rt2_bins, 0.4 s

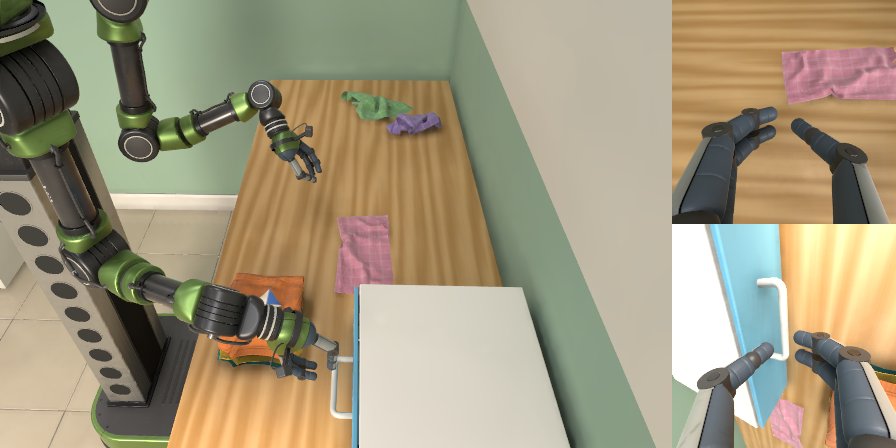R 524 -384 915, 44 1 -90, -90 -4 -44, 22, tips 0 -20 146, 12 19 146, -12 19 146. L 473 194 932, 56 0 -83, -10 -99 -7, 15, tips 0 17 145, 12 -16 146, -12 -16 146. Base. Camera 582 -915 1765, -3 74 -67, 100 3 -1

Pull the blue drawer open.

0 129 124 123 128 128 125 210 128 128 128 128 128 128 128 128 128 128 128 128 128 128 128 224 128 128 128 128 128 128 128 128 128 128 128 128
